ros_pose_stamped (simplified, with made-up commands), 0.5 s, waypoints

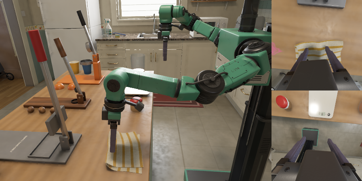R 399 -132 220, 0 0 -100, 0 -100 0, 80. L 593 390 41, 11 3 -99, 18 -98 -1, 61. Camera 445 932 485, 10 -91 -41, -99 -10 -2
right_pose: {position: {x: 0.3992, y: -0.1317, z: 0.2201}, orientation: {x: 1.000, y: 0.000, z: -0.001, w: 0.000}}
right_gripper: {position: 0.0800}
left_pose: {position: {x: 0.5928, y: 0.3902, z: 0.0410}, orientation: {x: -0.994, y: -0.089, z: -0.058, w: 0.008}}
left_gripper: {position: 0.0610}

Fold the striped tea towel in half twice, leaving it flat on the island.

right_pose: {position: {x: 0.3996, y: -0.1314, z: 0.2199}, orientation: {x: 1.000, y: 0.000, z: 0.000, w: 0.000}}
left_pose: {position: {x: 0.5572, y: 0.3848, z: 0.0342}, orientation: {x: -0.999, y: -0.053, z: -0.001, w: 0.000}}
